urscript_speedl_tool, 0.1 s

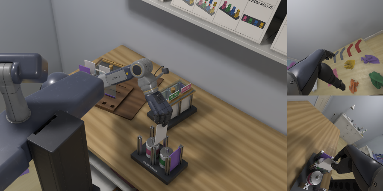R 85 1058 1032, -1 99 -11, 66 -7 -75, 0, tips 15 40 124, 17 54 125, 7 45 63, -10 43 56, -21 40 52. L -764 955 1070, 0 100 0, 85 0 -53, 96, tips 15 12 123, 21 -106 124, 4 -106 125, -13 -107 122, -28 -104 102. Base. Camera 1292, 1 66 75, 100 -1 0

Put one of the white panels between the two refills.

speedl(in_tool([0.005, -0.003, 0.019, 0.00, 0.00, 0.00]), a=5) # right
rq_move(255) # right
set_thumb([0.000, 0.000, 0.000]) # right
set_index([0.000, 0.000, 0.000]) # right
set_middle([0.000, 0.000, 0.000]) # right
set_ring([0.000, 0.000, 0.000]) # right
set_little([0.000, 0.000, 0.000]) # right
speedl(in_tool([0.000, 0.000, 0.000, 0.00, 0.00, 0.00]), a=5) # left
rq_move(0) # left
set_thumb([0.000, 0.000, 0.000]) # left
set_index([0.000, 0.000, 0.000]) # left
set_middle([0.000, 0.000, 0.000]) # left
set_ring([0.000, 0.000, 0.000]) # left
set_little([0.000, 0.000, 0.000]) # left
set_base([0.000, 0.000, 0.00])
